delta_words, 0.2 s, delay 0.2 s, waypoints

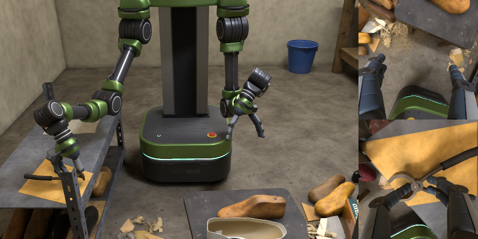R -410 726 1020, -14 99 4, -90 -14 42, 29, tips 0 -21 143, 12 25 147, -12 25 146. L 246 700 1228, 2 94 -34, -95 -8 -29, 126, tips 0 75 146, 12 -74 147, -12 -74 147. Camera 1129, -1 45 89, 100 2 0

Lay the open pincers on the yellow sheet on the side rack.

R left 6 down 9 away 5 tipnear 1 ccw 1 close 14t500525490i500474490m500477491 L right 1 tipaway 1t500500500
